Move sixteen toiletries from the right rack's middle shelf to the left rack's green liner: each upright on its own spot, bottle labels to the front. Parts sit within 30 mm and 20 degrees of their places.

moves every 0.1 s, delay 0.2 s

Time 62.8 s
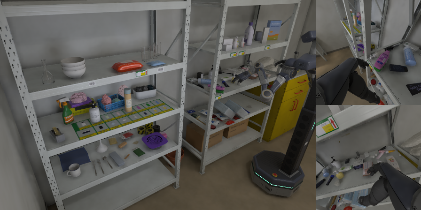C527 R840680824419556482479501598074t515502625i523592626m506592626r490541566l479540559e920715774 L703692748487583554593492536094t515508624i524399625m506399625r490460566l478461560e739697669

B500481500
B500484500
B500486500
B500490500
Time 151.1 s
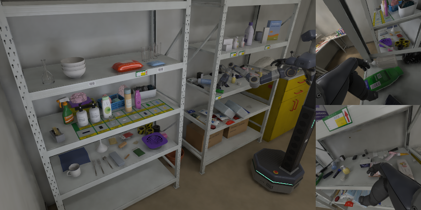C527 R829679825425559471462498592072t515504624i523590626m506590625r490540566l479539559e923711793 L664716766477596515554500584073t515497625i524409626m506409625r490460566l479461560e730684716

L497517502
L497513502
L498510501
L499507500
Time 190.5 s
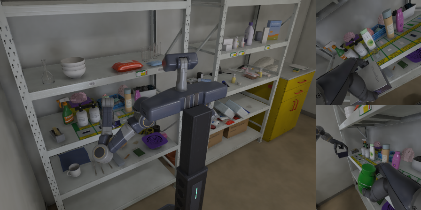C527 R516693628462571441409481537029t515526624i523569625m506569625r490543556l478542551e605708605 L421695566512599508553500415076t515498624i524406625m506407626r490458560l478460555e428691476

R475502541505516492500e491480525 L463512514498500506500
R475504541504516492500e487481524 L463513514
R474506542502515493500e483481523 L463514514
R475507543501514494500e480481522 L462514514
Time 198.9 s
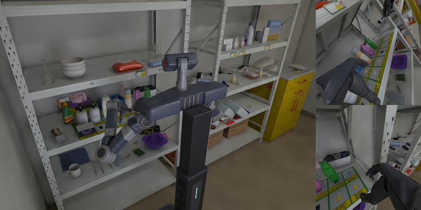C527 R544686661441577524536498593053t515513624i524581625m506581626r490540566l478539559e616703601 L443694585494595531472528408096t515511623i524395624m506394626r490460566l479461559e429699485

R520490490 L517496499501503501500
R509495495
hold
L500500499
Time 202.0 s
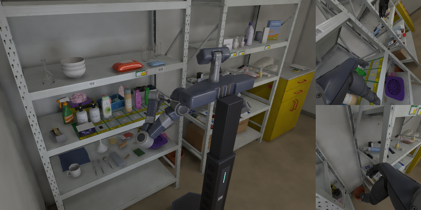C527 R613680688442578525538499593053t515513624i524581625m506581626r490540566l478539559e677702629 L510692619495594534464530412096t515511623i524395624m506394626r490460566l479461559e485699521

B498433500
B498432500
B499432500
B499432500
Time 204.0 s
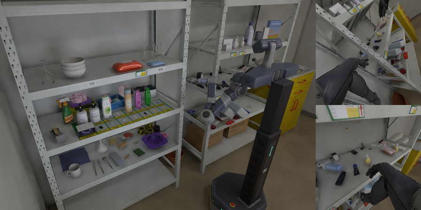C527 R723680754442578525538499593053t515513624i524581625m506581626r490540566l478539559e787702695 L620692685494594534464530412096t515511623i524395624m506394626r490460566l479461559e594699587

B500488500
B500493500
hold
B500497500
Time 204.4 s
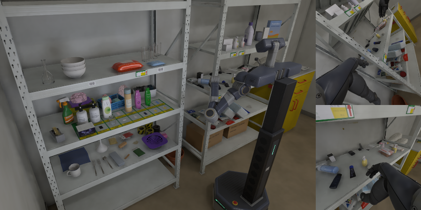C527 R730680758442578525538499593053t515513624i524581625m506581626r490540566l478539559e793702699 L626692689494594534464530412096t515511623i524395624m506394626r490460566l479461559e601700591

B500492500
B499487500
B499482500
B500477500
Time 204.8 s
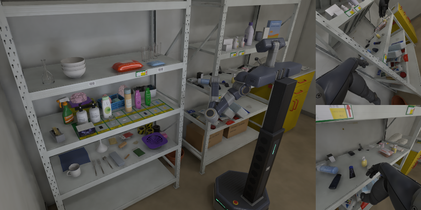C527 R730680759442578525538499593053t515513624i524581625m506581626r490540566l478539559e795702700 L627692689495594534464530412096t515511623i524395624m506394626r490460566l479461559e603699592

B500472500
B499468500
B499464500
B499460500
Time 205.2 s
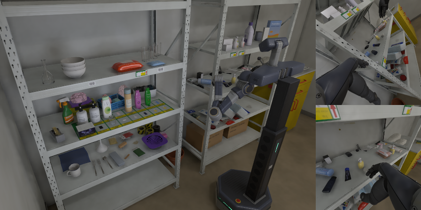C527 R738680763442578525538499593053t515513624i524581625m506581626r490540566l478539559e804702705 L635692694495594534464530412096t515511623i524395624m506394626r490460566l479461559e611699597

B499456500
B499453500
B499449500
B499446500
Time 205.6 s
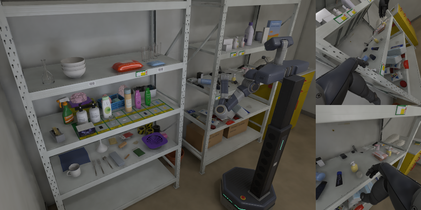C527 R754680773442578525538499593053t515513624i524581625m506581626r490540566l478539559e819702714 L651692704495594534464530412096t515511623i524395624m506394626r490460566l479461559e626699606

B499443500
B499441499
B498438499
B498436500
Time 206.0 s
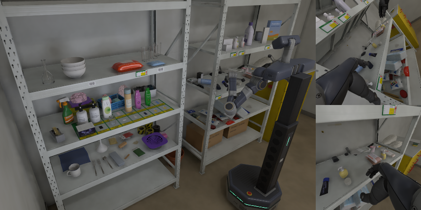C527 R775680786442578525538499593053t515513624i524581625m506581626r490540566l478539559e839702726 L672692716495594534464530412096t515511623i524395624m506394626r490460566l479461559e647700618

B499435500
B499434500
B498433500
B498432500
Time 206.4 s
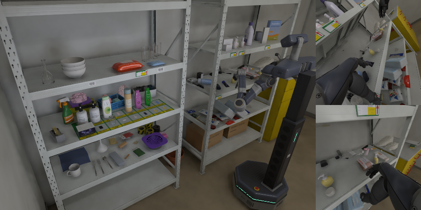C527 R800680800442578525538499592053t515513624i524581625m506581626r490540566l478539559e864702741 L696692731495594534464530412096t515511623i524395624m506394626r490460566l479461559e671699633

B499432499
B499433499
B498434500
B498434500
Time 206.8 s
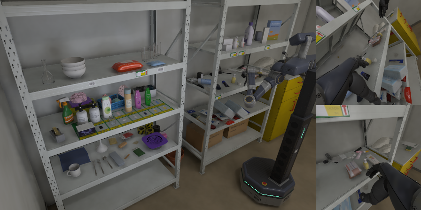C527 R826680816442578525538499592053t515513624i524581625m506581626r490540566l478539559e890702756 L722692747495594534464530412096t515511623i524395624m506394626r490460566l479461559e697699649

B499435500
B499437499
B499439499
B499441500
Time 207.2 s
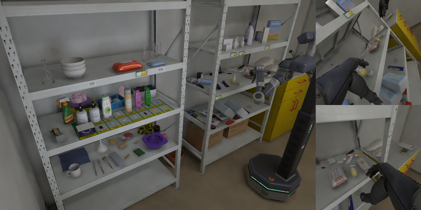C527 R851680831442578525538499592053t515513624i524581625m506581626r490540566l478539559e915702772 L748692762495594534464530412096t515511623i524395624m506394626r490460566l479461559e723699664

B499444500
B498447500
B499450500
B499454500
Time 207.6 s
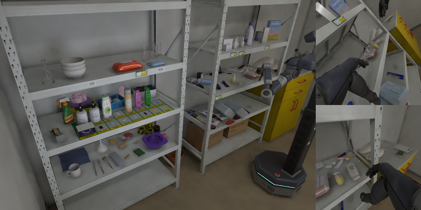C527 R875680845442578525538499592053t515513624i524581625m506581626r490540566l478539559e938702785 L771692776495594534464530412096t515511623i524395624m506394626r490460566l479461559e745699678

B499457500
B499461500
B499465500
B499470499
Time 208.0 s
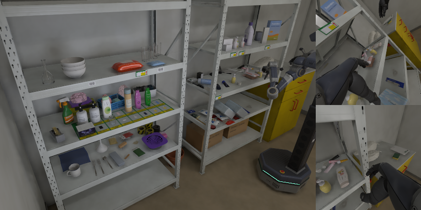C527 R893680856442578525538499592053t515513624i524581625m506581626r490540566l478539559e956702796 L789692787494594534464530412096t515511623i524395624m506394626r490460566l479461559e763699689

B500474500
B500479500
B499484500
B499489500
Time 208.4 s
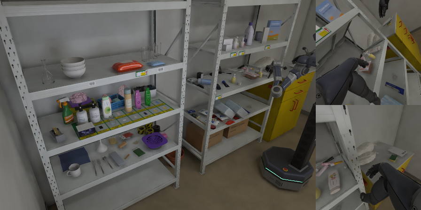C527 R905680863442577525538499592053t515513624i524581625m506581626r490540566l478539559e968702803 L801692794494594534464530412096t515511623i524395624m506394626r490460566l479461559e775699696

B500493500
B502496500
B507491500
B515479500
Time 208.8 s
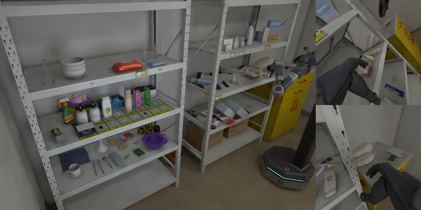C527 R910680866442578525538499592053t515513624i524581625m506581626r490540566l478539559e973702806 L806692797495594534464530412096t515511623i524395624m506394626r490460566l479461559e780700699

B523467500
B529460501
B532457501
B530458500
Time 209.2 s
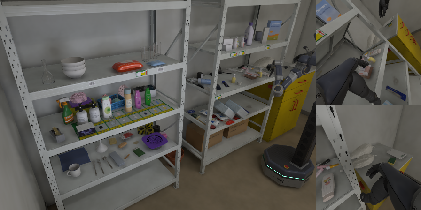C527 R912679873442578526538498592053t515513624i524581625m506581626r490540566l478539559e977702815 L808692804495594535464531412096t515511623i524395624m506394626r490460566l479461559e784699708

B525464500
B518475500
B510488500
hold
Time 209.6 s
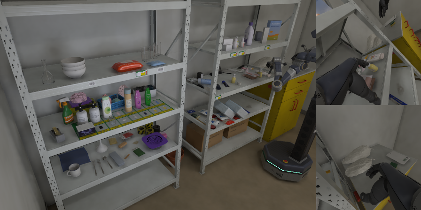C527 R922681898442578524538500592053t515513624i524581625m506581626r490540566l478539559e985702836 L819692829494594533464529412096t515511623i524395624m506394626r490460566l479461559e792699729

hold
hold
hold
hold
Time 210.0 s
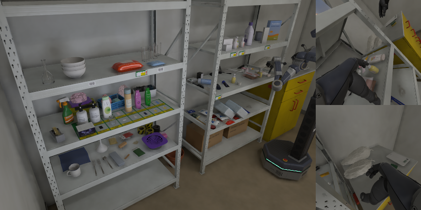C527 R922680899442578525538499592053t515513624i524581625m506581626r490540566l478539559e987702840 L819692830495594534464530412096t515511623i524395624m506394626r490460566l479461559e794700732

hold
hold
hold
hold
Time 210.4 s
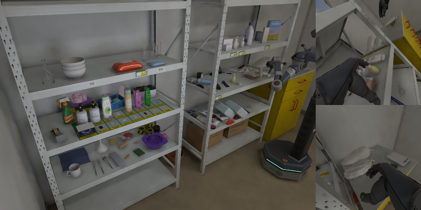C527 R923680900442578525538499592053t515513624i524581625m506581626r490540566l478539559e987702840 L819692831495594534464530412096t515511623i524395624m506394626r490460566l479461559e794699733

L501500499t500498501i500502501
L505502508500501501500t500494501i500506501m500504500
L510504518500503502500i500504501
L515507526500506504500i500503500m500504500
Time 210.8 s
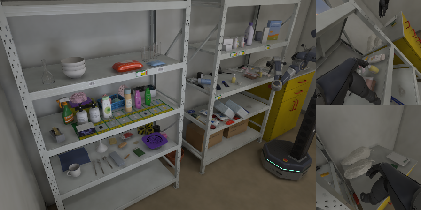C527 R923680899442578525538499592053t515513624i524581625m506581626r490540566l478539559e987702840 L819692831495594534464530412096t515511623i524395625m506394626r490460566l479461559e794699733

L519508532501508505500i500496499m500500499
L520509534502510507500t500489502i500499500m500505500r500500499l500500499
L521510535502513508500t499500500i500496498m500502500r499500500l501500500
L522511535502514509500t500493501i500499500m500505501r500500499e492488539
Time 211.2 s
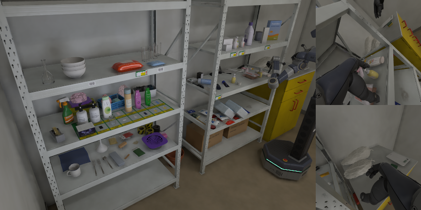C527 R923680900442578525538499592053t515513624i524581625m506581626r490540566l478539559e987702840 L825695842493593535455528415089t515505624i524403627m506398625r490460566l479461559e789698745

L523512535502513509500t500483501i500505501m500509500r500500497l500499498e494488539
L524514536501512509500t500502500i500497499m500501500r500500501l500500501
L523516537501512509500t500510499i500498499m500496500r500500501l500500501
L521515538500512509500t500514498i500497498m500494500r500500502
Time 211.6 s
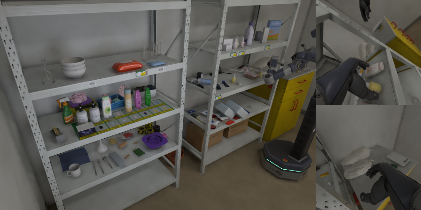C527 R923680900442578525538499592053t515513624i524581625m506581626r490540566l478539559e987702840 L835700858488591539436522427077t515496626i524403627m506404626r490460565l479461559e786693762

L516513540500511510500
L508509542500511510500
L501506542500512509500
L496504534500511508500e508482528
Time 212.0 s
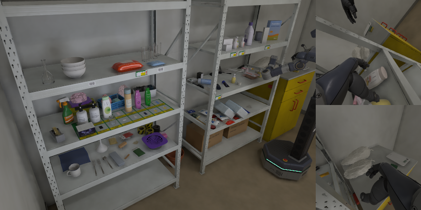C527 R923680900442578525538499592053t515513624i524581625m506581626r490540566l478539559e987702840 L844707876481589541421511439089t515505625i524402625m506401626r490460566l479461560e788688782

L493504525501508506500e506486519
L492506518501504503500
L492509514
L495506507
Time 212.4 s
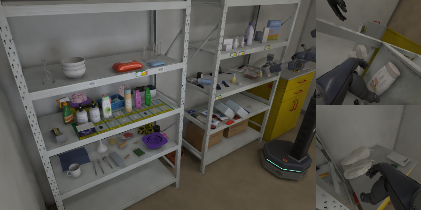C527 R923680900442578525538499592053t515513624i524581625m506581626r490540566l478539559e987702840 L843709893477587544412500452090t515506624i524401625m506401626r490460566l479461560e792680795

hold
hold
L499499498
L499501499
L497508503
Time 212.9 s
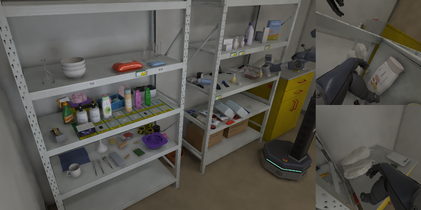C527 R923680900442578525538499592053t515513624i524581625m506581626r490540566l478539559e987702840 L841712897477587544412500453090t515506624i524401625m506401626r490460566l479461560e794680797

L495516508
L493521510
L494521510
L495518508
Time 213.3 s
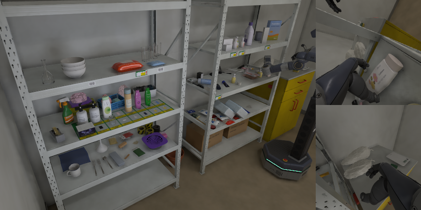C527 R923680900442578525538499592053t515513624i524581625m506581626r490540566l478539559e987702840 L839717900477587544412500453090t515506624i524401625m506401626r490460566l479461560e795682798

L496515506
L497511504
L497507502
L498503500
